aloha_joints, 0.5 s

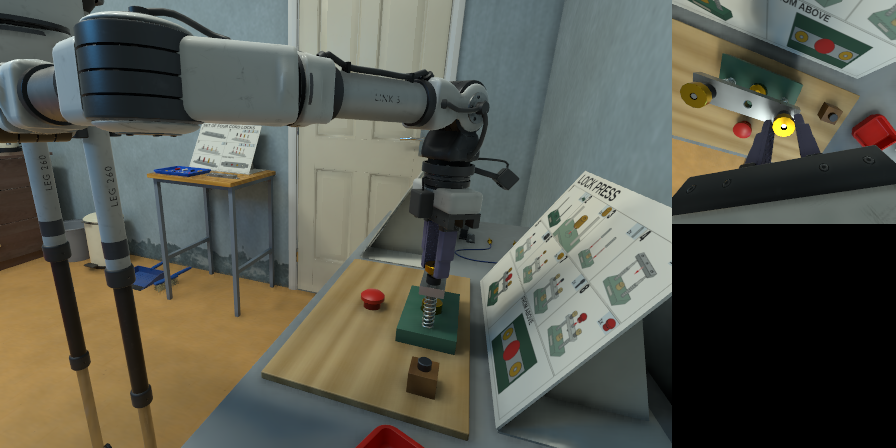R joints 14 94 -93 77 95 -89 -161, 794 249 142, 0 -1 -100, 69 -73 0, 29. Torso joints 648. Base. Camera 901 -260 352, -46 84 -29, 87 49 4
[0.246, 1.645, -1.621, 1.341, 1.654, -1.545, -2.809, 0.26, 0.648, 0.000, 0.000, 0.000]

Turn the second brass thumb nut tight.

[0.246, 1.641, -1.620, 1.339, 1.653, -1.545, -2.166, 0.20, 0.650, 0.000, 0.000, 0.000]
